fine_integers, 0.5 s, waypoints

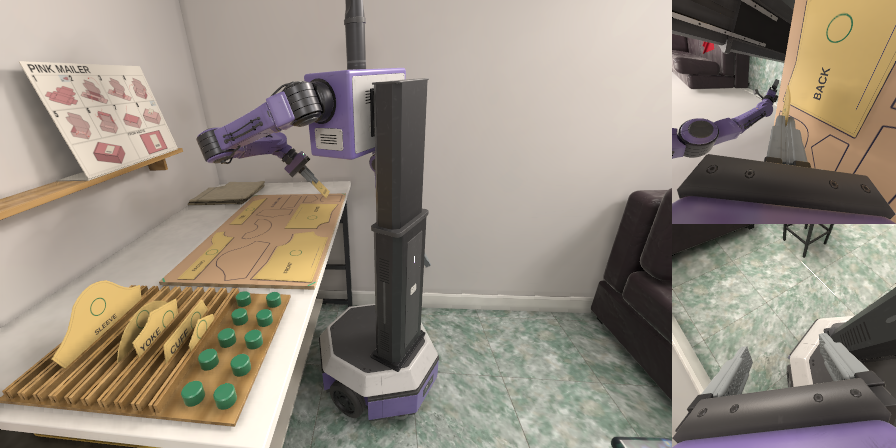R -78 -293 466, -65 14 -75, -1 98 19, 94. L 277 5 916, -57 -32 -76, 65 38 -66, 1. Base. Camera -599 924 1286, 59 -70 -41, -78 -62 -7
-7825,-29304,46583,1048,-24294,-2304,9400,27707,505,91553,-13203,-22995,8535,73,0,0,0

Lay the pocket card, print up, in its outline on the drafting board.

-7852,-29294,46587,1047,-24290,-2305,9400,28411,-8066,87835,-12884,-22587,9332,5,11,1,-4
